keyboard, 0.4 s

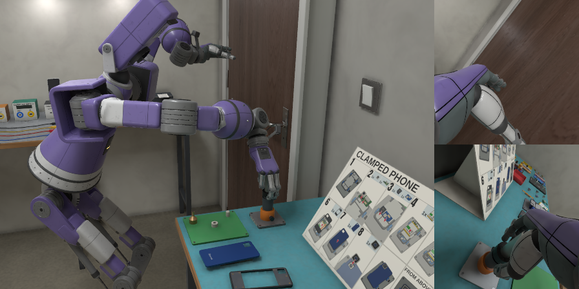R 154 565 1113, 0 100 0, 26 0 -97, 45, tips 15 16 124, 24 76 125, 6 76 125, -10 41 61. L 51 217 1601, 97 22 13, 11 10 -99, 96, tips 15 12 123, 21 -106 124, 4 -106 125, -13 -107 122. Base. Camera 664, 0 35 94, 100 0 0

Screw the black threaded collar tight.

R> q42 middle 0 1 0 ring 0 -1 2
